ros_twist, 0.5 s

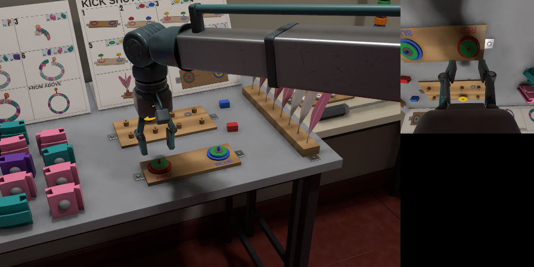R 718 440 51, 0 0 -100, 0 100 0, 48. Base. Camera -84 603 585, 81 -26 -53, -33 -94 -3

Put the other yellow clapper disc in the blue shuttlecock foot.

twist: {linear: {x: 0.245, y: -0.033, z: -0.015}, angular: {x: 0.00, y: 0.00, z: 0.00}}
gripper: {position: 0.048}
cmd_vel: {linear: {x: 0.000, y: 0.000}, angular: {z: 0.000}}
